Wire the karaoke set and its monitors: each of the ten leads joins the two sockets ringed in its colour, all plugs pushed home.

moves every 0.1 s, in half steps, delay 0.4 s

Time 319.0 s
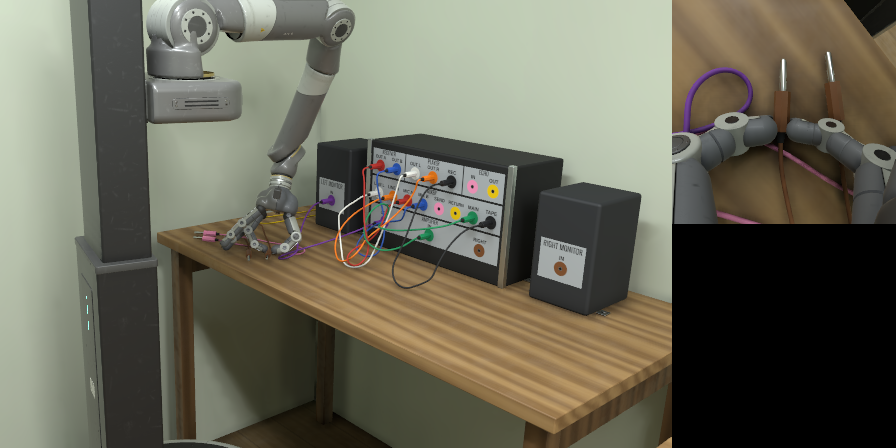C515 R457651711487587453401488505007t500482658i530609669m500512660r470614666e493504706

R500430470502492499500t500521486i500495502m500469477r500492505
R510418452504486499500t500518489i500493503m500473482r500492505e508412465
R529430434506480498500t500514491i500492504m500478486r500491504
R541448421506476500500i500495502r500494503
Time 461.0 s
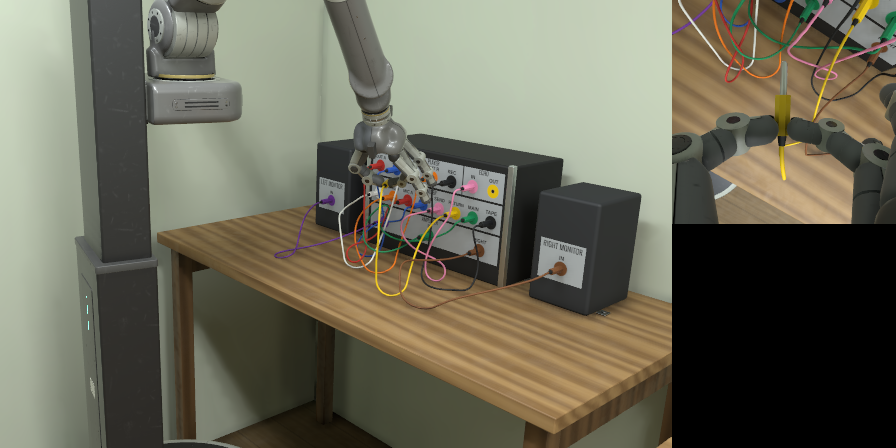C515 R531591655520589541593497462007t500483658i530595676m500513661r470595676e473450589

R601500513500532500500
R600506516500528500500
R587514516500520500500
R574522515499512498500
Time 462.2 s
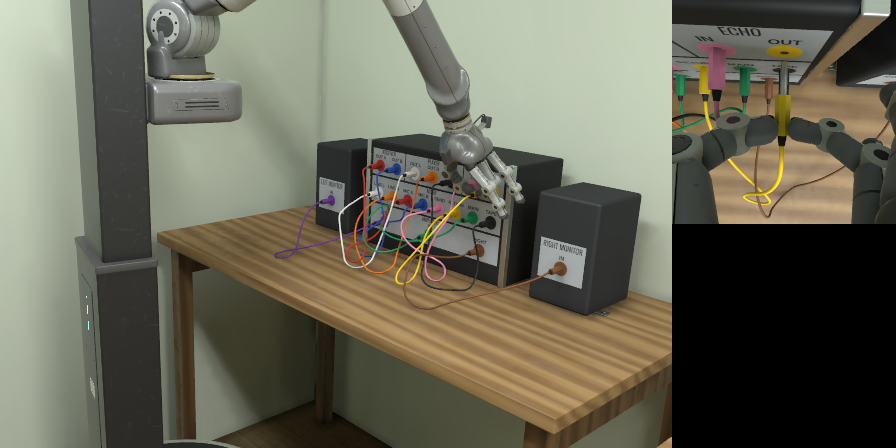C515 R579597658533590529565501424007t500483658i530595676m500513661r470594676e497459614

R499500498i500501499r500501500
R499500498
Ri500503499r500503499
hold
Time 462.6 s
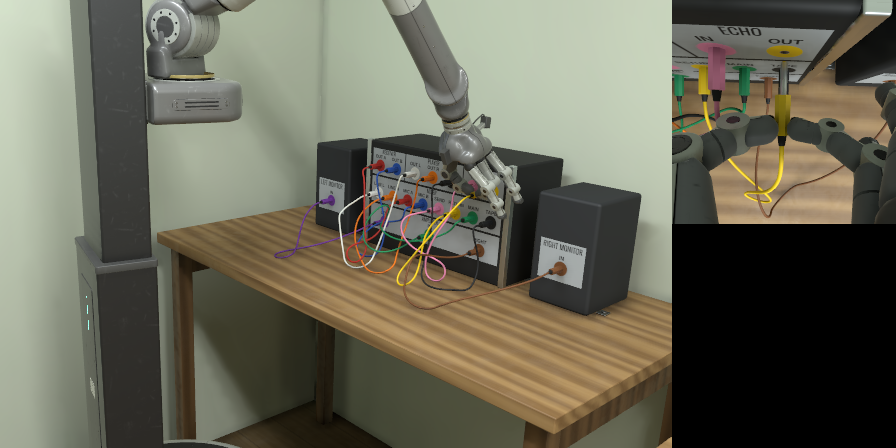C515 R579597658534590528564500424007t500483658i530590678m500513661r470589678e497459615

hold
R501502502497500503500e504502505
R504502505494500507500e508502521
R512500510496500506500
R516498513
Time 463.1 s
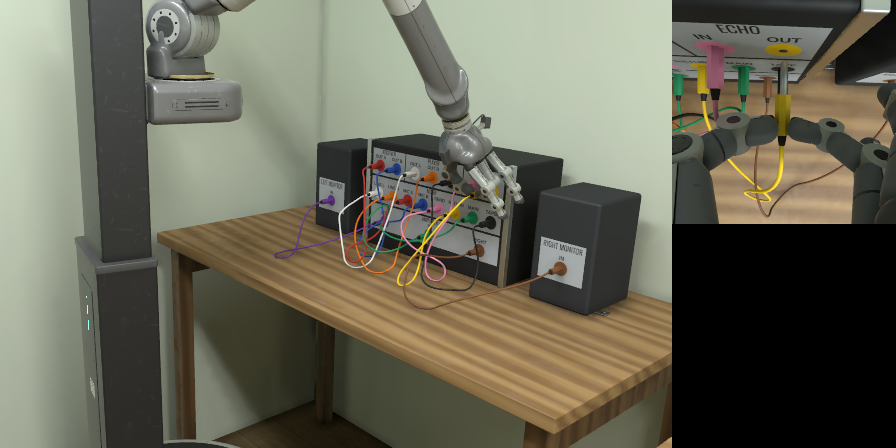C515 R579597658534590528565500424007t500483658i530593677m500513661r470593677e497459615

R510500509
hold
Rt500512492i500501499m500482489r500501499
Rt500514491m500479487
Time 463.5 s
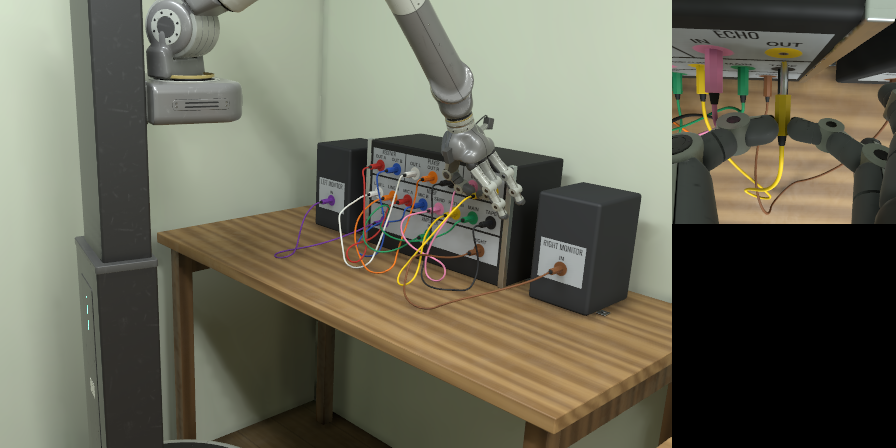C515 R580597659531592526565500424007t500483658i530593677m500513661r470593677e498459618

Rt500516489m500476484
Rt500518488m500473482
Rt500520486m500469478
R506498504t500521485m500468476
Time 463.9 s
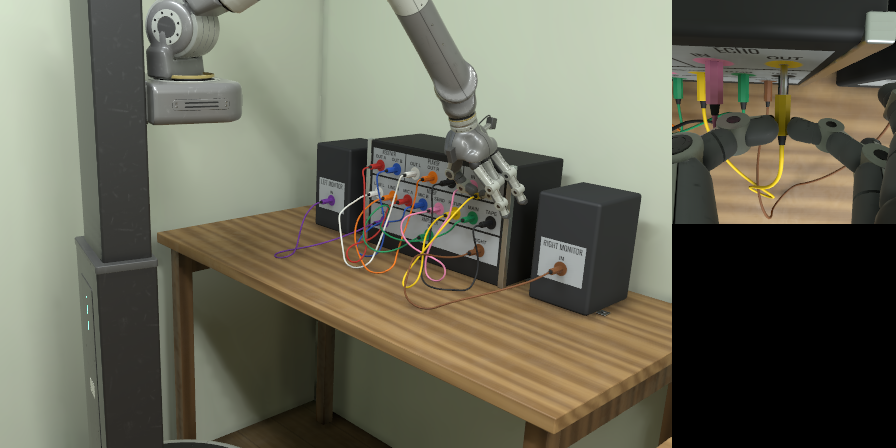C515 R581597660531592526565500424007t500483658i530594677m500513661r470593677e499460619

R510496509
R512498510
R512498510t500520486i500499501m500470478
R512496508t500520485
Rt500521485m500468476
Ri500501500
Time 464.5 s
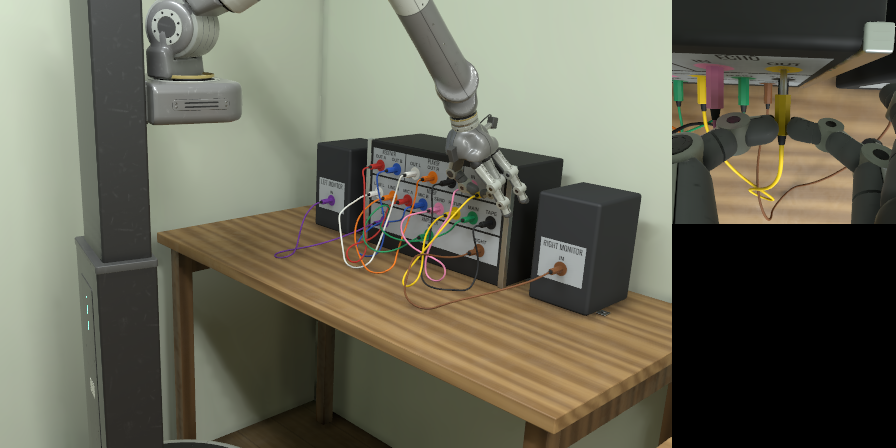C515 R582597661530592526565500424007t500483658i530594676m500513661r470594676e499460620

Ri500501500
Rt500517489m500475483
Rt500506496i500499500m500491495
Rt500499500m500501500
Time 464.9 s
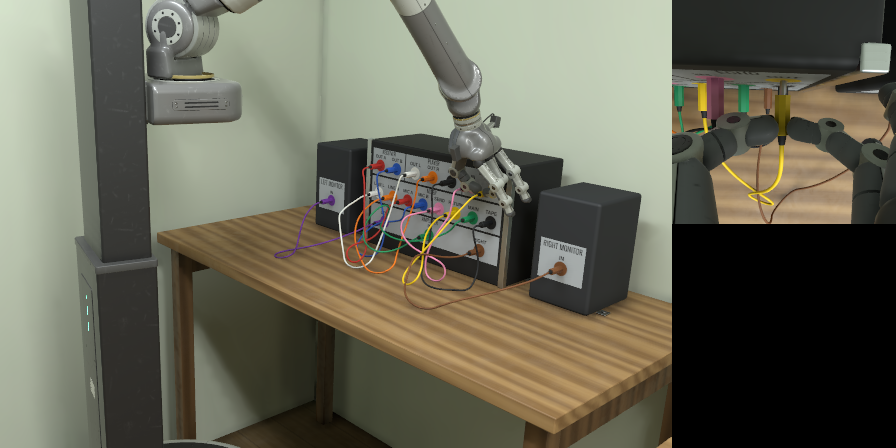C515 R584597662530592526565500424007t500483658i530594677m500513661r470594676e500461621

Rt500498500m500502500
Rt500496500m500504500
hold
Rt500498500i500504498m500503500r500504498
Rt500501500i500515492r500517491
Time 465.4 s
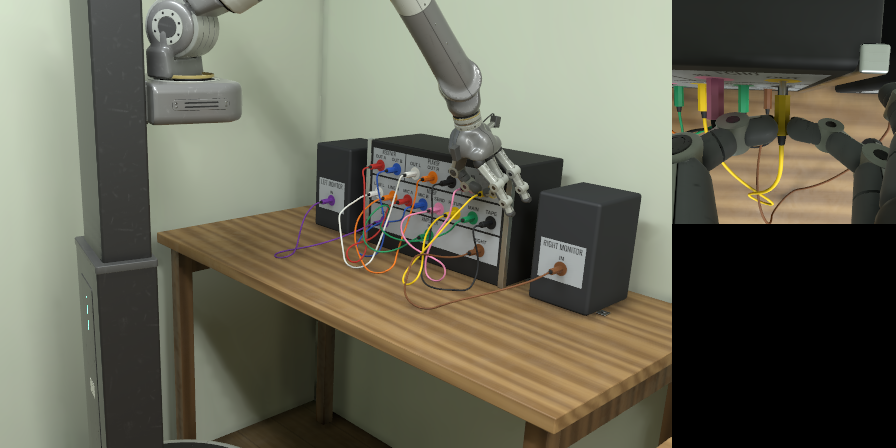C515 R584597662531592526565500424008t500482658i530594677m500513661r470594676e500461621

R497498499t500502500i500517491m500500499r500520489
R490492491501500497500i500516490r500516490
R481488484504500494500i500515490r500513491
R476494481511498489500i500512491r500510492
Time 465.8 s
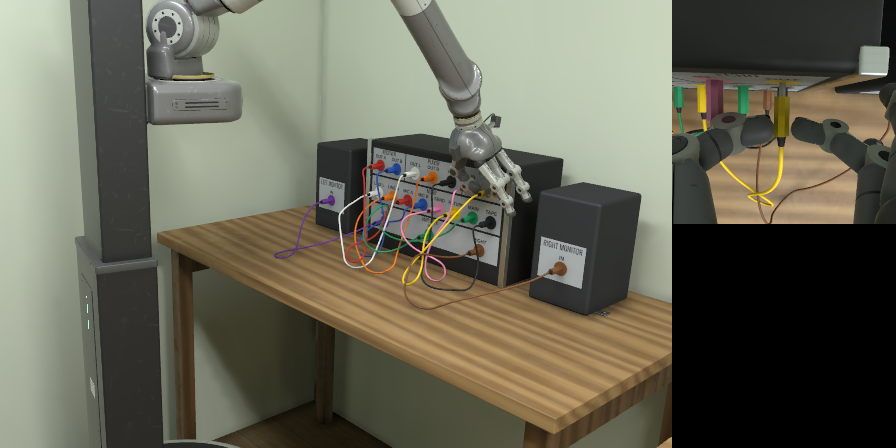C515 R584597662531592526565500424014t500479658i530596676m500517661r470596675e500461621

R477504479515498484500t500501500i500509493r500508494
R482512481514498486500i500505496
R488516490509498490500r500502498
R495512498
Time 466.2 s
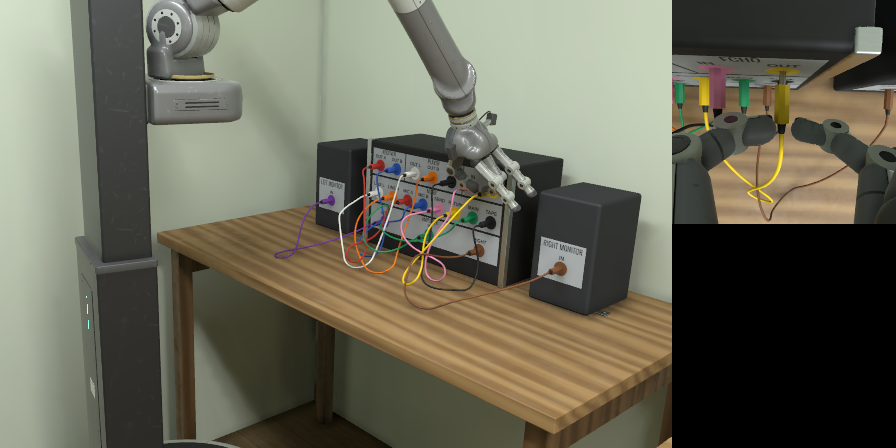C515 R582595660534590528565499424012t500481658i530618663m500516661r470618662e498459618

Rr500501499
Ri500501499r500505496
Rr500505496
Rt500504500m500495500r500502498
